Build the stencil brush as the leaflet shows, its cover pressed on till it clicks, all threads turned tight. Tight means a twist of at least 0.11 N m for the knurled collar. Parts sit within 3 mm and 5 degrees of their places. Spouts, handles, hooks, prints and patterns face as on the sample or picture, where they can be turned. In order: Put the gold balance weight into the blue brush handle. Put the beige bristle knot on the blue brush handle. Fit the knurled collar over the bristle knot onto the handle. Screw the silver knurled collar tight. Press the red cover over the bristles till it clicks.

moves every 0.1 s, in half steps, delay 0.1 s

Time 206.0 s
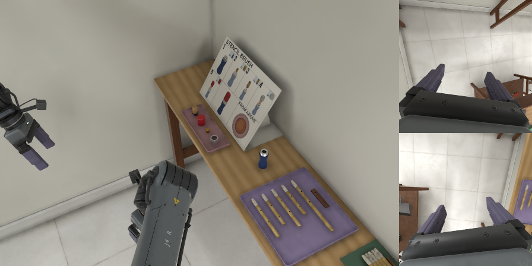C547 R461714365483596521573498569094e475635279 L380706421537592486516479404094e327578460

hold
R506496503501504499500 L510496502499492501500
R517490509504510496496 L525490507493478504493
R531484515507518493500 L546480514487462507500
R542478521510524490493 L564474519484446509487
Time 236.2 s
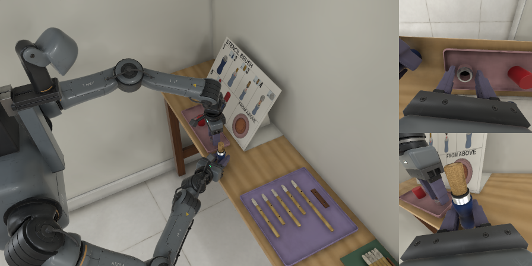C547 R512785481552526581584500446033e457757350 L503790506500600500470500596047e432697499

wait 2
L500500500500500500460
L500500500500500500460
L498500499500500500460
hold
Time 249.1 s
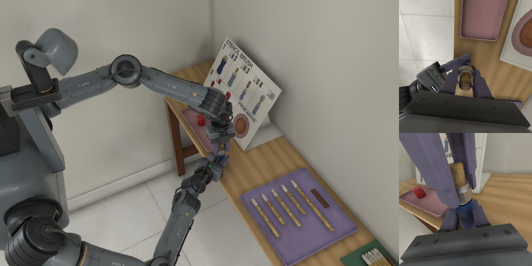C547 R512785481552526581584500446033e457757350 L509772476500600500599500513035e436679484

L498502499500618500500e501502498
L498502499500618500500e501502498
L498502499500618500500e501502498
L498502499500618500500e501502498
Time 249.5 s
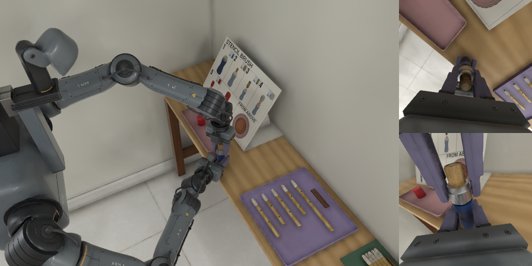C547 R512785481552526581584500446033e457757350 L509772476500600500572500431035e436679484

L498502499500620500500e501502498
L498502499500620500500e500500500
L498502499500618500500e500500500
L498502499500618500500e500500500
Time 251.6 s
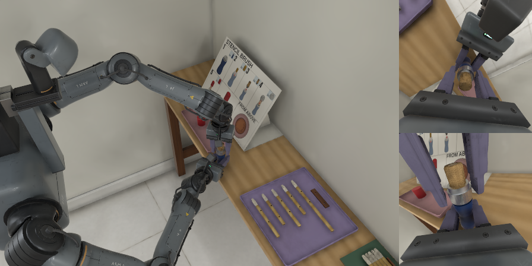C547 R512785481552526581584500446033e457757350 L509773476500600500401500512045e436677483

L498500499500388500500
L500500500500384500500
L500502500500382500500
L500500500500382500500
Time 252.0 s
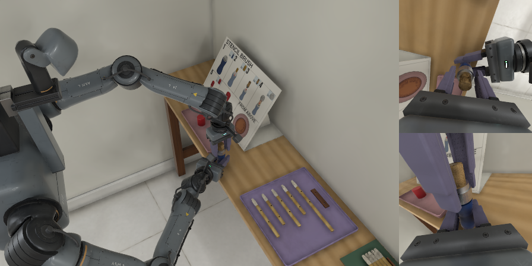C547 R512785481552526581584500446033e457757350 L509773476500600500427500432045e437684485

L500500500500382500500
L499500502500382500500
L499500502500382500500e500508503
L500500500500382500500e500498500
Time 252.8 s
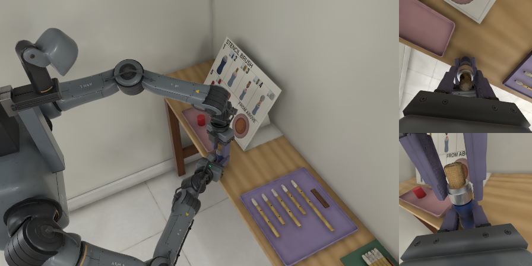C547 R512785481552526581584500446033e457757350 L509773476500600500583500444045e437687485

L501500498500382500500
L500500500500382500500e500502503
L497500500500382500500e499494502
L499500502500382500500e499492502
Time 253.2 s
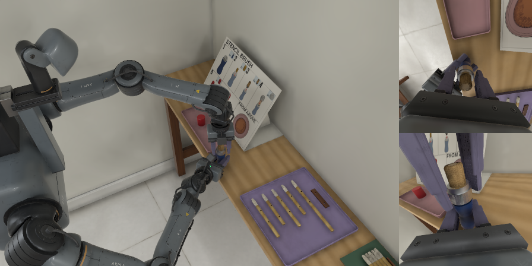C547 R512785481552526581584500446033e457757350 L509773476500600500596500529045e437687485

L500500500500384500500e500498500
L500500500500394500500e500496500
L498500499500410500460
L500500500500446500460
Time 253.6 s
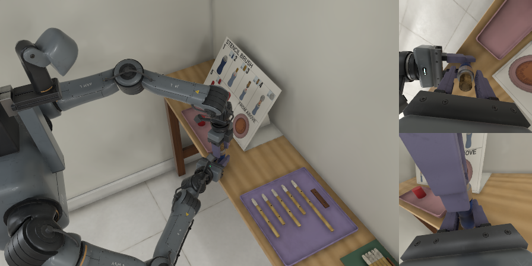C547 R512785481552526581584500446033e457757350 L509773476500600500546499589045e437687485

L500502500499482502460
L500500500500498500460
hold
hold
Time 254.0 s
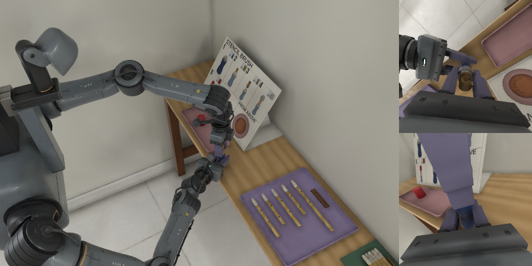C547 R512785481552526581584500446033e457757350 L509773476500600500539500592035e437688485

L498500499500508500500
L498500499500538500500e498486499
L500500500499572502500
L498500499499598502500
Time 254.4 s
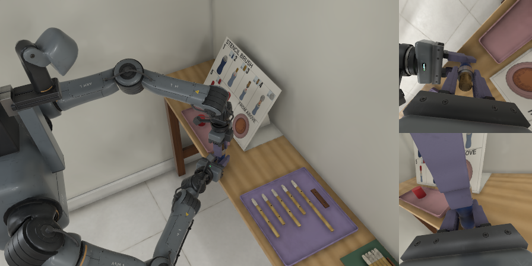C547 R512785481552526581584500446033e457757350 L509773476500600500563500578035e437686485

L498500499500612500500
L498500499500618500500
L498500499500618500500
L498500499500618500500
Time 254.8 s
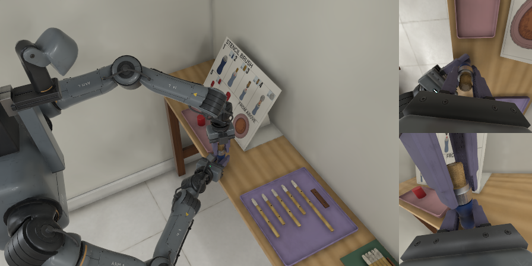C547 R512785481552526581584500446033e457757350 L509773476500600500600500502035e436681484

L498500499500612500500e500494497
L498500499500586500500
L500500500500556500500
L500500500500540500500e500500500
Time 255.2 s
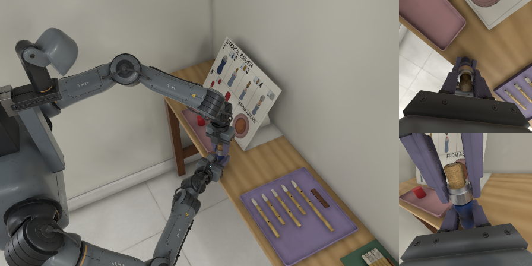C547 R511785481552526581584500446033e457757350 L509773476500600500580500440035e436679484

L498500499500538500500
L500500500500538500500e501504498
L500500500500542500500
L500500500500568500500e501502498
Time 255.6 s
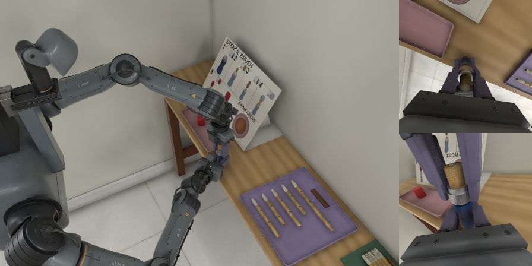C547 R511785481552526581584500446033e457757350 L509773476500600500559500419035e436679484

L498500499500600500500e500504503
L500500500500614500500e501502498
L500500500500618500500e500500500
L500500500500618500500e500500500
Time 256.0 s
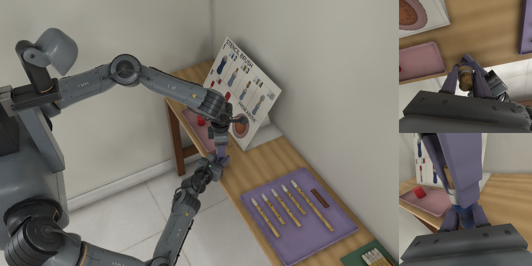C547 R511785481552526581584500446033e457757350 L509773476500600500481500402035e436679484

L500500500500618500500e500500500
L500500500500618500500e500500500
L500500500500620500500e500500500
L500500500500620500500e500500500
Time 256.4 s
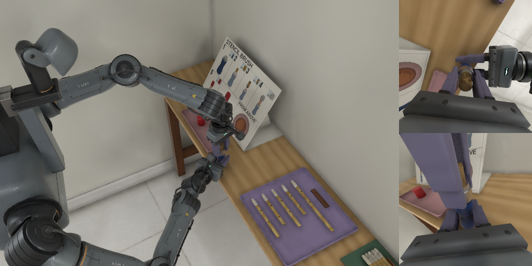C547 R511785481552526581584500446033e457757350 L509773476500600500411500453035e436680484

L500500500500616500500
L500500500500606500500
L500500500500592500510
L500500500500556500500e498492499
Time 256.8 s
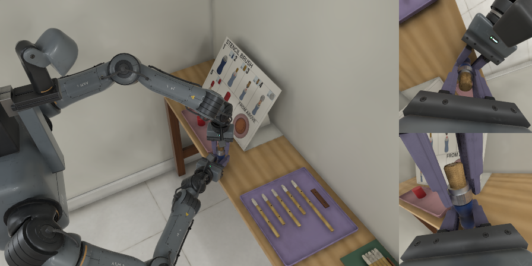C547 R511785481552526581584500446033e457757350 L509773476500600500405500531035e436676482

L498500499500520500500
hold
hold
L500500500
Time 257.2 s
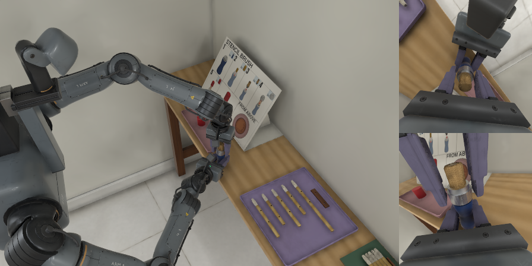C547 R511785481552526581584500446033e457757350 L508773476500600500408500539045e436676483

hold
hold
L500500500500464500500
L500500500500424500500
L501500498500400500500e504534511
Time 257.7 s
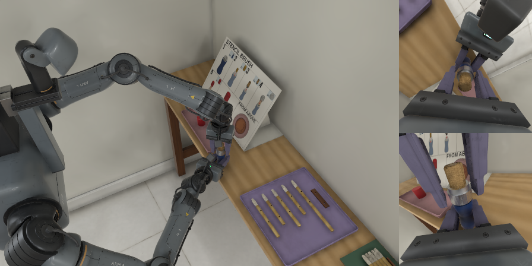C547 R511785481552526581584500446033e457757350 L509773476500600500401500512045e436678483

L500500500500388500500
L499500502500382500500
L500500500500382500500
L500502500500382500500
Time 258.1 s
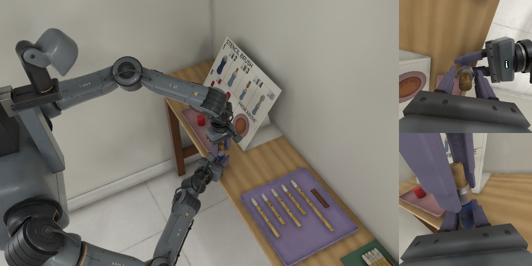C547 R511785481552526581584500446033e457757350 L509773476500600500427500432045e437685485

L500500500500382500500
L500500500500382500500e501510498
L500500500500382500500e500494497
L500500500500382500500
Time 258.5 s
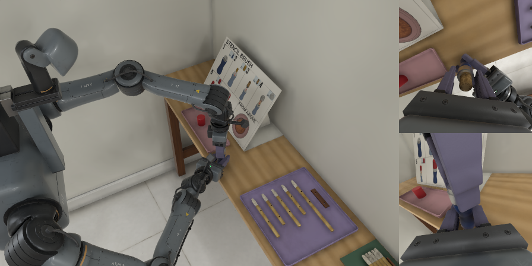C547 R511785481552526581584500446033e457757350 L509773476500600500508500400045e437687485

L500500500500382500500e500500500
L500500500500382500500e500498500
L500500497500382500500e500500500
L498500499500382500500e500498497
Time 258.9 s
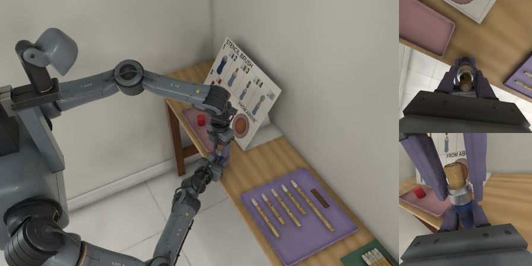C547 R512785481552526581584500446033e457757350 L509773476500600500583500444045e437688485

L499500502500382500500e500498497
L500500500500382500500e500498500
L500500500500382500500e500500500
L500500500500382500500e500500500
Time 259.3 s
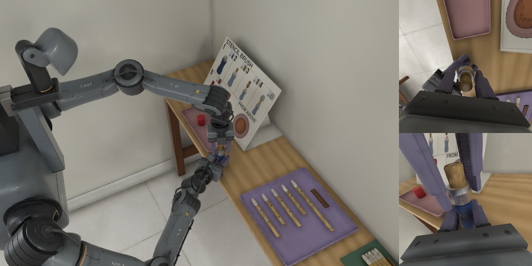C547 R512785481552526581584500446033e457757350 L509773476500600500596500529045e437687485

L500500500500384500500e500498500
L500500500500394500500e500496500
L500500500500410500460e500498500
L500500500500448500460
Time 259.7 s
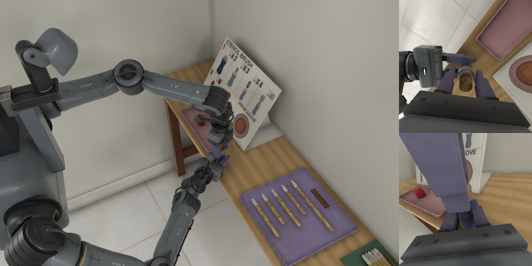C547 R512785481552526581584500446033e457757350 L509773476500600500546500589045e437687485

L500500500500482500460
hold
hold
L498500499500500500490
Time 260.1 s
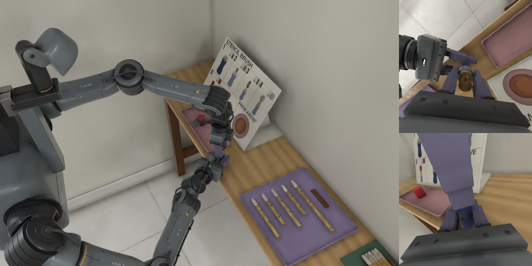C547 R511785481552526581584500446033e457757350 L509773476500600500539500592035e437687485

L498500499500508500490
L500500500500546500490e498486499
L500500500499586502500
L498500499500602500500
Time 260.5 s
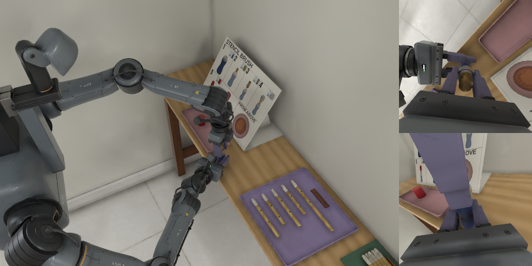C547 R512785481552526581584500446033e457757350 L509773476500600500567500574035e437685485

L498500499500606500500
L498500499500606500500
L498500499500606500500e501498496
L498500499500606500500
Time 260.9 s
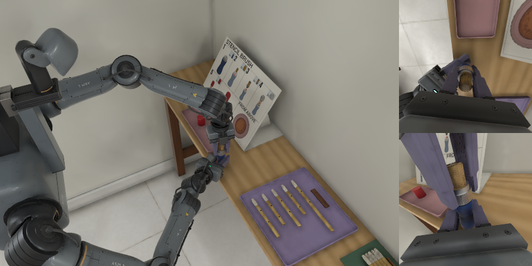C547 R511785481552526581584500446033e457757350 L509773476500600500600500503035e436682485

L500500500500606500500e500500500
L500500500500608500500e501504498
L500500500500606500500e500500500
L500500500500606500500e500500500
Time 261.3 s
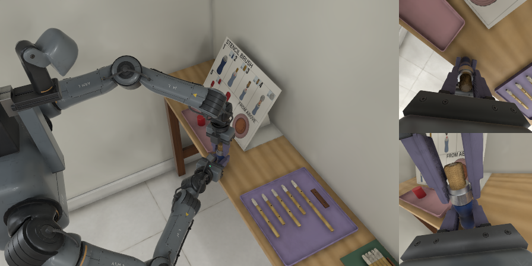C547 R511785481552526581584500446033e457757350 L509773476500600500571500430035e436682484

L500500500500606500500e501504498
L500500500500606500500e500500500
L500500500500608500500e500500500
L500500500500608500500e500500500
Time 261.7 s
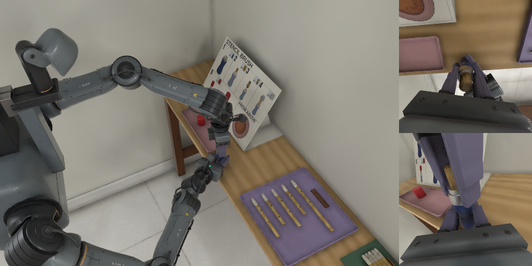C547 R511785481552526581584500446033e457757350 L509773476500600500488500401035e436682484

L500500500500604500500e500498500
L500500500500594500500e500504503
L500500500500584500500
L500500500500572500500e500500500
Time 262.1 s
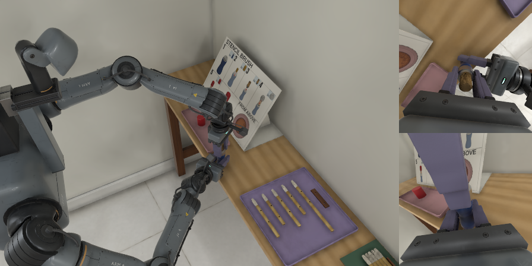C547 R511785481552526581584500446033e457757350 L509773476500600500433500426035e436682484

L498500499500560500500
L500500500500548500500e500500500
L500500500500540500500
R500500500 L498500499500524500500
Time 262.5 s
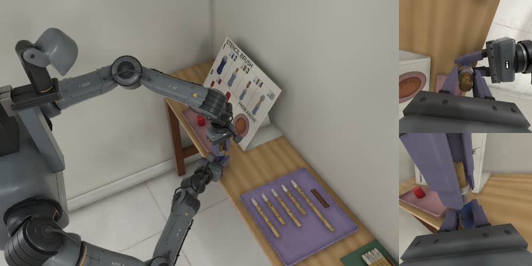C547 R511785480552526581584500446032e457757350 L509773476500600500409500458035e436682484

hold
hold
L498500499499502502517
hold
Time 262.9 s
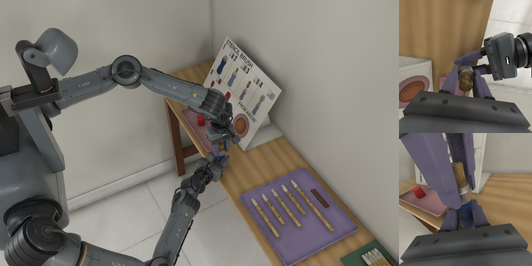C547 R511785480552526581584500446031e457757350 L509773476500600500409500459035e436681484

hold
hold
L500498500500494500500
L500488500500468500500
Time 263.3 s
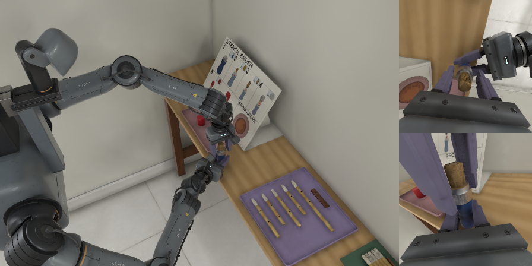C547 R511785481552526581584500446031e457757350 L509773476500600500409500458052e436681484

L500476500500436500500
L502462501500410500500
L502452501500396500500
L499438502500390500500e495470496
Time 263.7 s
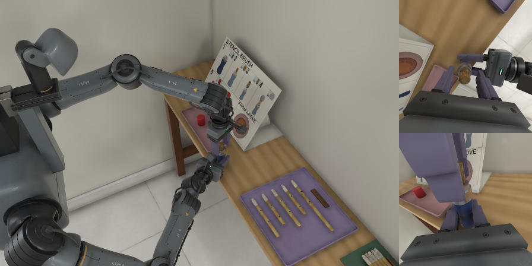C547 R511785481552526581584500446031e457757350 L509765476500600500451500413052e436681485

L496432507500390500500e490448496
L489452528501392496500e482462530
L482482551502394491500e473478561
L476506567501394490500e468494576
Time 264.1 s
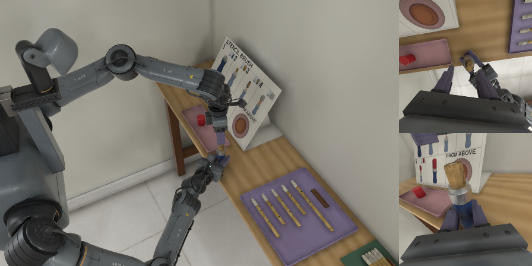C547 R512785480552526581584500446031e457757350 L507755482503600502530501405052e432673492

L475520568499394489500e467508577
L475528568498394487500e464514575
L476528570496390486500e458516572
L475528571493390483500e456522571
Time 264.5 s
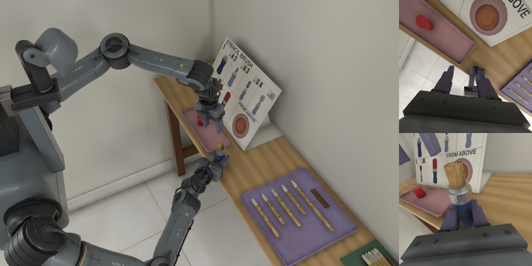C547 R511785481552526581584500446031e457757350 L501761497510599506590493457052e424675508

L475528571492390482500
L475530571489390482500
L475528571487390481500
L475528571486392480500
